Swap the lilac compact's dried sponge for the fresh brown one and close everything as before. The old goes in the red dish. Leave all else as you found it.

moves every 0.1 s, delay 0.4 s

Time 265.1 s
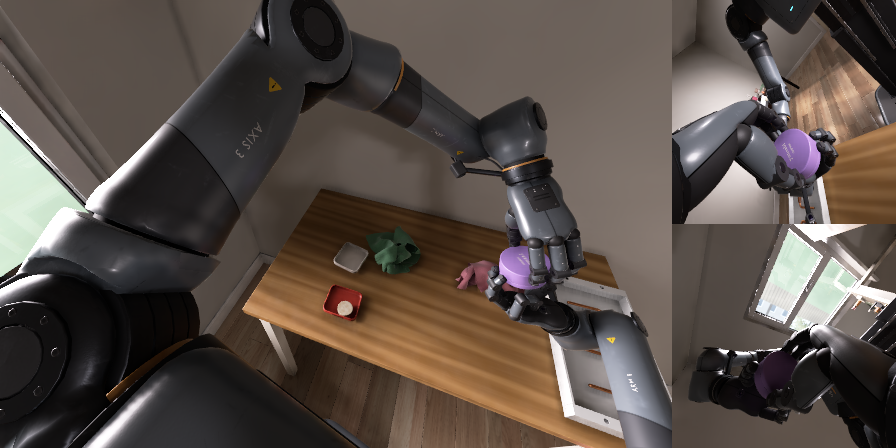C547 R582600313469407518405531498062t516510624i527589625m506589624r486542556e589612223 L578591312535592485506514599062t517497624i527418625m506420625r485425621e487520325

Rm499471494
Rm499471494 L499500500501503500500
Rm499471494 L499500500503508499500
Rm499471494 L499500500505512498500
Rt512555479m499471494 L500500500504509498500
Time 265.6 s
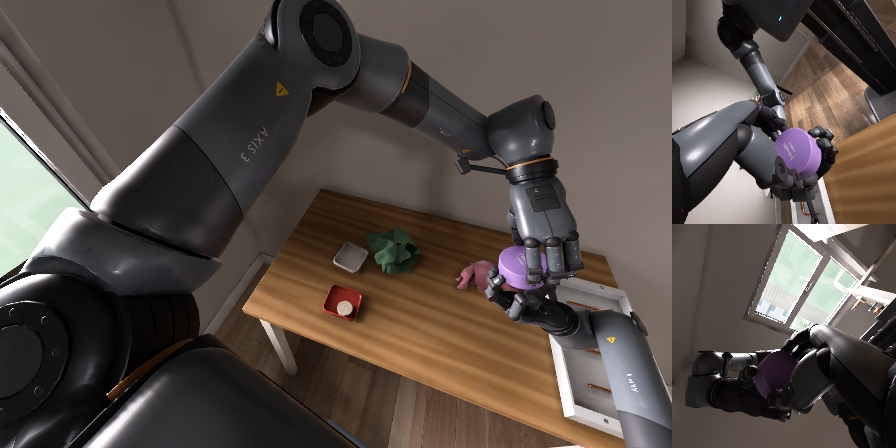C547 R582600313469407518405531498063t516510624i527589625m506589625r486542556e589612223 L578591312535592484515511598062t516497624i527417625m506420625r485425621e488520325

Rm499471494 L499500500502505499500t503447488i497536490
Rt510555479m499471494
Rm499471494
Rt509552481i498472497m499473494 Lt503459494i498528495m500513497
Rt508549484i498474498m499475495 Lt501486500i499510499m500504499
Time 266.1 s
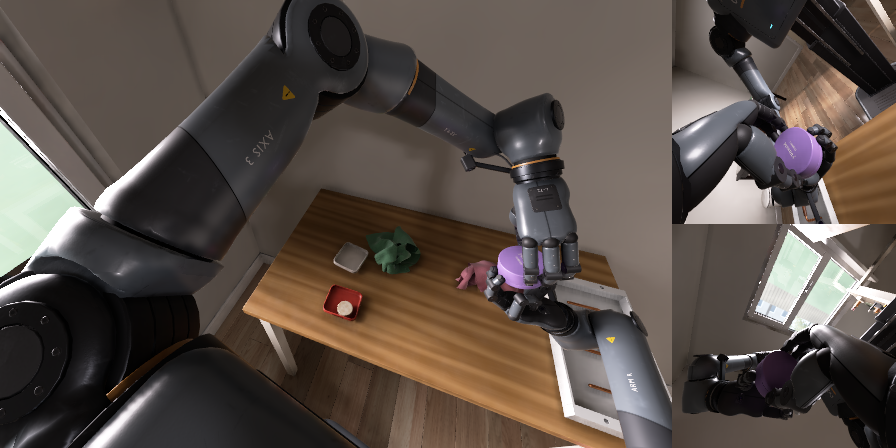C547 R581600313469407518405531498062t519511624i527590625m506589625r486542556e589612223 L578591312535592484524508597060t514496624i527417625m506421625r485425621e490521324

Rt508546486i498476498m498476496 Lt500501500i500499500m500499500r500499500
Rt507544487i498477498m498478496 Lt499501500i500499500r500498500
Rt505542488i498478498m498479496 Lt499501500i500498500m500498500r500497500
Rt503541490m498480497 L499499499t499500500i500498500m500497500r500497500
Rt501540490i499479499m498480497 Lt500503500i501493500m500492500r499493500
